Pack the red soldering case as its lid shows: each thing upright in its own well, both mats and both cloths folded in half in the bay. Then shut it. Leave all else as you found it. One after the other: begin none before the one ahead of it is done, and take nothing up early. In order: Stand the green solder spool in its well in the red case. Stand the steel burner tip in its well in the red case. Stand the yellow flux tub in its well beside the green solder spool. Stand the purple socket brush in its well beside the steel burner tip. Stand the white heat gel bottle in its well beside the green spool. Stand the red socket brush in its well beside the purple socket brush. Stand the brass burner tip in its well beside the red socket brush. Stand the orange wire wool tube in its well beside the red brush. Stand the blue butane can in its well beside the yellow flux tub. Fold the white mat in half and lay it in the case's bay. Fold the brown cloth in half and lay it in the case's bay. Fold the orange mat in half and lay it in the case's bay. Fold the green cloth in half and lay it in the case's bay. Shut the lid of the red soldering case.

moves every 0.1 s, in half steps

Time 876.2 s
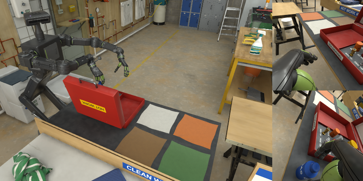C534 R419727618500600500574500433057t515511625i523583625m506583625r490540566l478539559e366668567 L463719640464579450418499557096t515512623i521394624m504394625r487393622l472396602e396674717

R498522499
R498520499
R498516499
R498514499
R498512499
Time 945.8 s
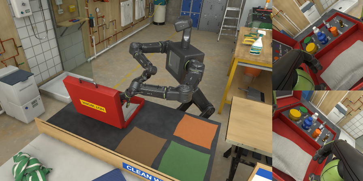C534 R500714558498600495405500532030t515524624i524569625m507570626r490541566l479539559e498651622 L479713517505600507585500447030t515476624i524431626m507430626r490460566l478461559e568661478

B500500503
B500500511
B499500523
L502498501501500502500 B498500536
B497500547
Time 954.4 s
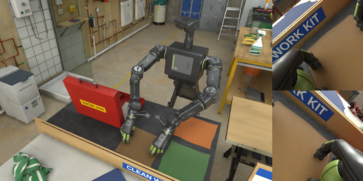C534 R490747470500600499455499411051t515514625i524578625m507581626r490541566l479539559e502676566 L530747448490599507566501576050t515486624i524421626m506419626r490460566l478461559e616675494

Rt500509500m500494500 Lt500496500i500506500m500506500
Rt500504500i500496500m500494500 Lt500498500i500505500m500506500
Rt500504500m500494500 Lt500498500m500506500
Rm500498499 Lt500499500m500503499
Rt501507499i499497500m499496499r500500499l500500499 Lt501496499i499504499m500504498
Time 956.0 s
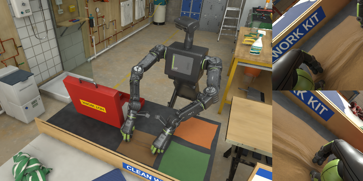C534 R490747470500600500455500411018t515531624i523562625m506565625r490541561l478540555e502676566 L530748448491599508566500575018t515469623i523439624m507434624r490459560l479460554e616675494

Lt500502501r500500502l500500502
Rm500499500r500500502 Lr500500503l500500503
Rl500500501
Ri501500500 Lm500501501r500500502l501501502
Rr500500501l500500501
Lr500500502
Li500501500l500500501
hold
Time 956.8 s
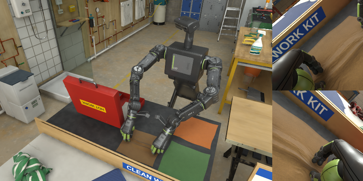C534 R490747470500600500454500411018t516530624i524562625m506565625r490541565l479539558e502676566 L530748448491599508566500576019t515471624i523439625m507434625r490459565l479461558e616675494

Lm500501500
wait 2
R503498503502500499500 L503500503496500501500
L503500503494500502500
R503500503502500499500 L503498503495500504500
Ri500499500 L501498504495500504500
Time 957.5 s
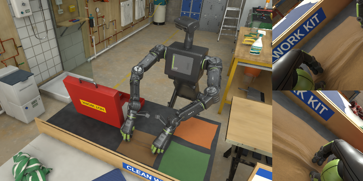C534 R490747470500600501454501411019t516529624i524562625m506565625r490541565l479539558e503676566 L530748448490599505566503575019t515471624i523439625m507434625r490459565l479461559e617674494

L501498504
L501500504498500501500
hold
R503500503
Rt500502499m500499500 Lt500498500i500501500m500501500
Rt500506499i499496499m500497500r500500499l500500499 Lt500494499i500503499m499503499r500500499l500500499
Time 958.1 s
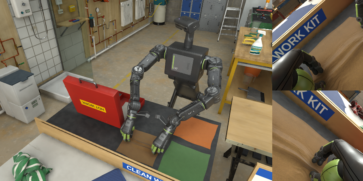C534 R490747470500600501454501411019t515529624i524562626m506565625r490541565l479539558e503676566 L530748448488599503566505575019t515471624i523439625m507435625r490459565l479461559e618674494

Rt500510497i499494498m500495499r500500497l500500497 Lt501490497i499505498m499505498r500500497l501500497
Lt501490497m500505498
Rm500497499r500500497l501501498 L501498502t500494498r500500497
Rt500501500r500500497l501501498 Li500501500r500500497l500500498
Ri500498500l501501498 Ll500500498
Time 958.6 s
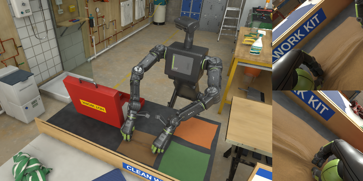C534 R490747470500600501454501411005t516539621i523558624m506559624r490541561l479540555e503676566 L530748448489599503566505575004t516461621i523444623m506440623r490459561l479461555e618674494

Rt500499501r500500497l500500498 Lt499508503i501494502m500497502r500500502l500500502
Rt500498501i500499500m500501500r499501498l500500498
Rt500497501m500501501l500501499 Lr500500503
Rt500497501r499501501l500500501 Lr500500502l500500502
Rt500497501i500500501m500501501r500500502l500500502 Lt500503501i500499500r500500502l500500502
Rt500497501i500501501r500500503l500499503 Lt500504501
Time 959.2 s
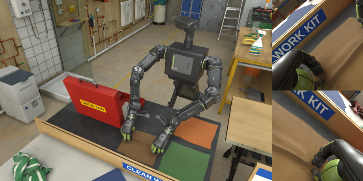C534 R490747470500600501454501411008t515536623i523558624m506560624r490542559l478541553e503676566 L530748448488599503565506575014t515467624i524438625m506438625r491459564l479461558e618674494

R501498504r500499503 Lr500500502
Rr500499503l501499502 Ll500500501
R501498504l501499502 L501498502t500504501
Rr500500502
L501498504
R501496504l500500501 L501496504
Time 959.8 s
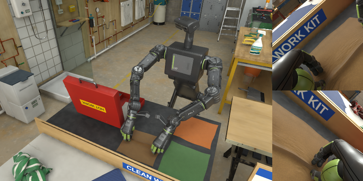C534 R490747470500600501454501411011t515533624i523558625m506560625r490540564l479539557e503676566 L530747448488599503565505575016t515468625i524438625m506437625r491459566l479461560e618674494

R501492504r500500501 L503492503
R501490502 L501490504t500503500
R501488502 L501488504
R503490503t500498501i500504500m500502501r500500502l500500501 L501490502t500499499
Lt500498500
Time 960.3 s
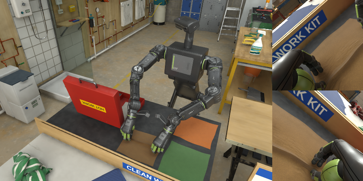C534 R490745470500600501455501411012t515533624i523559625m506561625r490540565l478539558e502675566 L530746448488599503565505575019t515471625i524438625m506437625r491459566l479461560e619673493

L501496504
Lt500498500
Lt500500499i500499500m500499500
R501496504t500488500i500512500m500512500 Lt500513500i500487500m500487500
R501496502t500483500i500517500m500517500 L502496506t500517500i500483500m500483500
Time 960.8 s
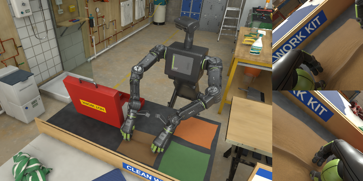C534 R490745470500600501454501411020t515529625i523564625m506564626r490540566l478539559e502675566 L530746448488599503565505575022t515471624i524435625m507435625r491459566l479461560e619673493

Lm500486500
R501496502 L502498508501500498500t500509500
R501496502 L502498508
R500496500 L502496506t500501500
L504496505502500499500
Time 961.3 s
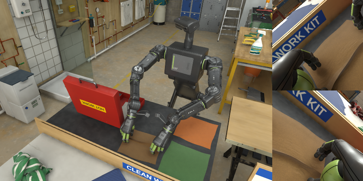C534 R489745470500600501454501411050t515515625i523579625m506579626r490540566l478539559e503675565 L530746449489599504566504575051t515486624i524421625m507421625r491459566l479461560e619673493

L504496505
R501496502 L502496506
L502496508
R501496502 L502496508501500498500
R501496502 L502496508
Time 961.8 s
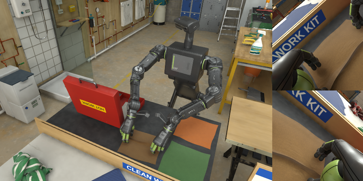C534 R489745469500600501454501411050t515514625i523579625m506579626r490540566l478539559e504675565 L531745450490599505565503576050t515486624i524421625m507421625r491459566l479461560e619673493

R501500502 L500498506
R501504502 L501504504
R501504504 L501508504
R501504504498500501500 L501506504
R501504504 L501504504
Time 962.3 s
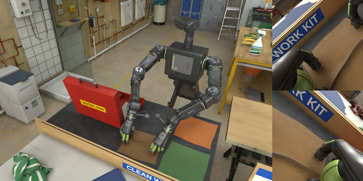C534 R489746469500600501454501411050t515514625i523579625m506579626r490540566l478539559e505677564 L531747450491599505566502575050t515486624i524421625m507421625r491459566l479461560e619673493

R501504504 L501504502
R501502504 L502502501
L503502503t500499500
R503502503m501501500
hold
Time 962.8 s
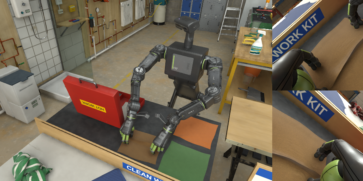C534 R489747468500600500454500411050t515514625i523579625m506579625r490540566l478539559e505677564 L531747451491599505566502575050t515486624i524421625m507421625r491459566l479461560e619674494

hold
hold
Rt500500499 L502500499507502494500
L501498498514504490500
L499496496516506489500
Rm500502501 L499496496514506490500
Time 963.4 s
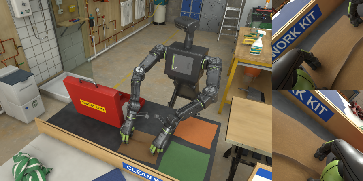C534 R489747468500600500454500411050t515514624i523579625m506579625r490540566l478539559e505677564 L531747450497599513567492573049t515486624i524421625m507421625r491459566l479461560e614675495

L496496495509504495500
Rt500500501 L495498491504502499500
L494498487m500497501
L494498487
L492498488m499496501
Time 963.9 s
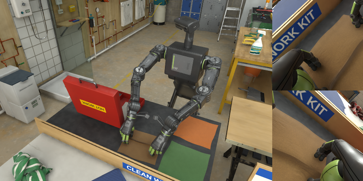C534 R489747468500600500454500411050t515514625i523579625m506579625r490540566l478539559e505677564 L529747446499598518569488572049t515486624i524421625m507423625r491459566l479461560e605677500

L495498491
Rm501503501 L499498496m499496501
Rt500500499 L501496498m500495501
L500490500498500501500
R504502505 L501484502496498501500m500495501
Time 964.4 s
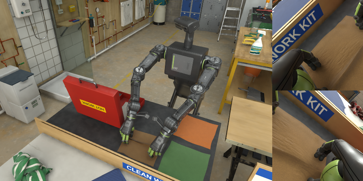C534 R489747468500600500454500411049t515515624i523579625m507579625r490540566l478539559e505677564 L527746444499599517569488572050t515486624i524421625m506419626r491459566l479461560e598678504

Rm500503501 L503474503493498504500m500499500
L506472509491498506500m500502499
L506482509
hold
Lm501501500
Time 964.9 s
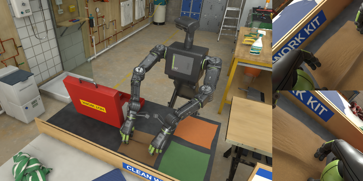C534 R489747469500600500454500411050t515514624i523579625m506579625r490540566l478539559e505677564 L528742445496599512568494573050t515486624i524421625m506420625r491459566l479461560e609674497

hold
L504498505500498500500t500506500i500494500m500494500
L505494509496498501500t500507500i500493500
L508492514495498504500e527482486
Rm501503501 L512492520493496506500m500498500
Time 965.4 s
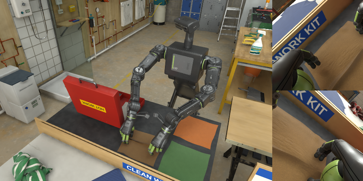C534 R489747469500600500454500411050t515514624i523579625m506579625r490540566l478539559e505677564 L529742446495599510567496574062t515492624i524414625m506414625r491459566l479461560e612672495

L512494522493496506500
L510502522493498504500
Rm500504501 L507510519495498504500
Rt500500501 L503516512
L504518505
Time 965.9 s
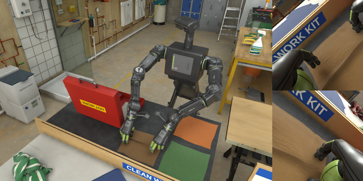C534 R489747469500600500454500411050t515514624i523579625m506579625r490540566l478539559e505677564 L531743450491599505565502576063t515493624i524414625m506414625r491459566l479461560e619670493

L501518502
Rm500503502 L501516502
L501512502
L501508502
hold
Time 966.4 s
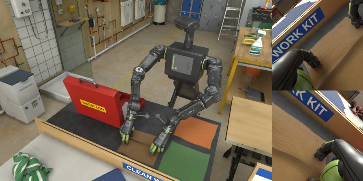C534 R489747469500600500454500411050t515514625i523579625m506579626r490540566l478539559e505677564 L531748450491599506565502576064t515493624i524414625m506414625r491459566l479461560e618673494

Rm501504501 L501500504
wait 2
Rt500505500i500495500m500496500 Lt500495500i500505500m500505500
R503502503m500495500
Ri500495500m500494500 Li500505500m500505500
Rt500505500i500495500m500494500 Lt501495500i500505500m500505500
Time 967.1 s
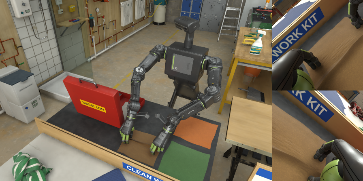C534 R489747468500600500454500411042t515519625i523574625m506577626r490540566l478539559e505677564 L531748451491599506565501576058t514492624i524419625m506418625r491459566l479461560e618673494

Rt500505499i500495500m500499499 Li500505500m500505500
Ri500495500 Li500505500m500505500
Rt500505500i500495500 Lt501500500i500505500m500505500
Ri500495500 Li500505500m500505500
Ri500494500 Li500505500m500505500
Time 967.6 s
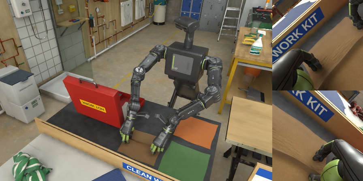C534 R489747468500600500454500411033t515524625i524569626m506577625r490540566l478539559e505677564 L531748450491599506565502576050t515491624i524427625m506424625r491459566l479461560e618673494

Rt500505500i500493500m500501501 Li500505500m500505500
Ri500493499m500501500 Li500505500m500505500
Rt500505500i500497499 Li500505500m500506500
Rt499504500 Lt500499500i500505500
Rt500505499 Li500505500m500506499
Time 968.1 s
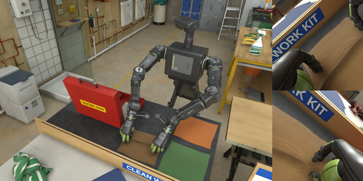C534 R489747468500600500454500411026t515530625i524565625m506578625r490540566l478539559e505677564 L531748450491599505565502576044t515491624i524435625m506429626r491459566l479461560e618673494

Rt500505500 Li500505500m500506499
Rt500505500 Li500505500m500506499
Li500505500m500505500
Rt500507499 Li500505500m500504500
Rt500508499 Li500505500m500504500
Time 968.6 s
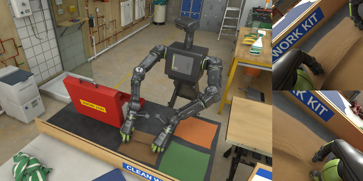C534 R489747469500600501454501411024t515532625i524565625m506578625r490540566l478539559e505677564 L531748451491599506565502576036t515490624i524442626m506436625r491459566l479461560e618673494

Rt500506498i500499500m500499500 Li500506500m500505500
Rt501510497i499496499m500496500r500500498l501500499 Li500506500m500505500
Rt501514495i499494498m500494499r500500497l501501497 Li500506500m500505500
Ri499495499 Li500506499m500506500
Rt500506498r500500497 Li500505498m500506499
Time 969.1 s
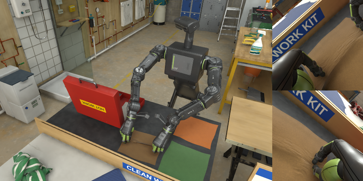C534 R489747468500600500454500411007t516545621i523559624m506574624r490540564l479540557e505677564 L530748450491599505565502576031t515491624i524450626m507440626r491459566l479461560e618673494

Rr500500497l500500498 Lt500491500i499503499m500502499
Rl500500498 Lt501486499i499503499m499504498r500500498l500500498
Rr500500497l500501498 Lt501483499i498504499m499505498r500500497l501500497
Ri500499500m500498500l501501498 Lt501484498i499505498m499506498
Rr500501497l500501498 Lt500488498i499504498m500506498r499500497l501499497
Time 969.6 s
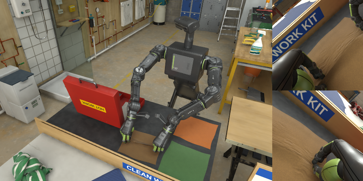C534 R489747469500600500454500411005t516546621i523558624m506573624r490540559l479541553e505677564 L531748451491599506565501576009t516476623i522457623m506447624r491460563l479461557e618673494

Rt500501500l500501498 Lt500491499m500505499r499500497
Rm500498500r500501498l500501498 Ll500500498
Rr500501498 Lt500494499m500503500r500500497l500500498
Ri500499500m500497500 Lt500493499l500500498
Rt500501500r499501499 Lt500493499m500503500r500499497l500499498
Rr499501499 Lt500493499l500499498
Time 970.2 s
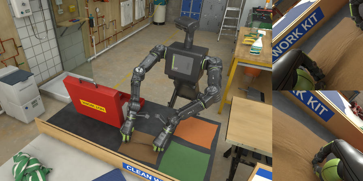C534 R489747468500600500454500411004t516547621i523558624m507573624r490542556l478542551e505677564 L531748451491599506565502576002t516472623i523456623m506453623r490460559l478460553e618673494

Rt500502500i500498500 Lm500502500r500499498l500499498
Ri500498499 Lt500493499m500502500r500499498
Rm500497499 Ll500499499
Rt501502499i500498499m500497499 Lr500499499
Lt500493498i499503499r500499499
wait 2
Lt500493499m500502500
